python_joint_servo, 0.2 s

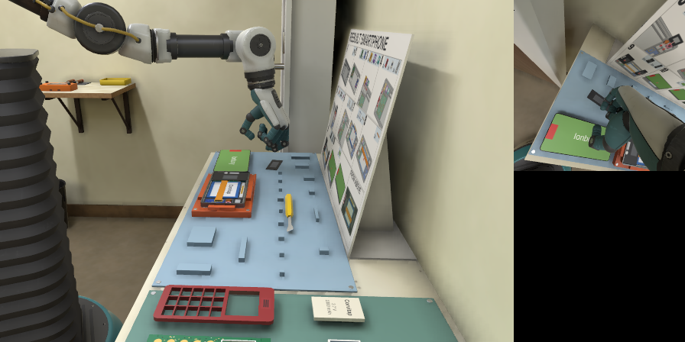R joints 54 8 35 0 -81 31, 600 -316 866, -38 29 -88, 70 -53 -47, 18, tips 17 23 106, 17 70 108, 6 43 74, -10 40 66, -21 39 60. Torso joints 399. Base. Camera 243 -1160 1132, 36 87 -34, 92 -39 0
arm.servo_j([0.947, 0.139, 0.613, 0.001, -1.418, 0.541])
arm.gripper.move(0.018)
arm.move_thumb(0.017, 0.023, 0.106)
arm.move_index(0.017, 0.070, 0.108)
arm.move_middle(0.006, 0.043, 0.074)
arm.move_ring(-0.010, 0.040, 0.066)
arm.move_little(-0.021, 0.039, 0.060)
torso.move(0.399)
base.move(0.000, 0.000, 0.000)

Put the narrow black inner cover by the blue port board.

arm.servo_j([0.850, 0.126, 0.800, -0.093, -1.367, 0.571])
arm.move_thumb(0.017, 0.023, 0.105)
arm.move_index(0.016, 0.070, 0.108)
arm.move_ring(-0.011, 0.040, 0.066)
